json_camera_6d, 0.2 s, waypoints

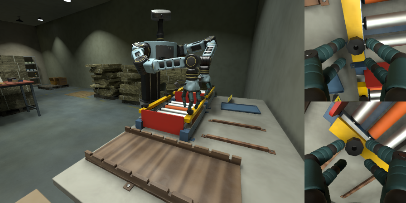R 199 20 713, 3 96 28, -22 -27 94, 31, tips 19 -24 131, 19 24 131, -19 23 131, -19 -23 131. L 360 -59 972, 2 96 28, -78 -16 60, 31, tips 19 24 131, 19 -23 131, -19 -24 131, -19 24 131. Base. Camera 379, -3 -96 -28
{"right": {"position": [0.199, 0.020, 0.713], "rotation": [-0.975, 0.087, -0.206, -0.222, -0.270, 0.937], "gripper": 0.031, "thumb": [0.019, -0.024, 0.131], "index": [0.019, 0.024, 0.131], "middle": [-0.019, 0.023, 0.131], "ring": [-0.019, -0.023, 0.131]}, "left": {"position": [0.360, -0.059, 0.972], "rotation": [-0.622, 0.232, -0.747, -0.782, -0.156, 0.603], "gripper": 0.031, "thumb": [0.019, 0.024, 0.131], "index": [0.019, -0.023, 0.131], "middle": [-0.019, -0.024, 0.131], "ring": [-0.019, 0.024, 0.131]}, "base": [0.000, 0.000, 0.000]}

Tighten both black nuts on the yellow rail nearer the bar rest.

{"right": {"position": [0.200, 0.042, 0.717], "rotation": [-0.891, 0.150, -0.428, -0.453, -0.242, 0.858], "gripper": 0.031, "thumb": [0.019, -0.024, 0.131], "index": [0.019, 0.023, 0.131], "middle": [-0.019, 0.023, 0.131], "ring": [-0.019, -0.024, 0.131]}, "left": {"position": [0.358, -0.038, 0.978], "rotation": [-0.405, 0.265, -0.875, -0.914, -0.093, 0.395], "gripper": 0.031, "thumb": [0.019, 0.024, 0.131], "index": [0.019, -0.023, 0.131], "middle": [-0.019, -0.024, 0.131], "ring": [-0.019, 0.024, 0.131]}, "base": [-0.001, 0.000, 0.001]}
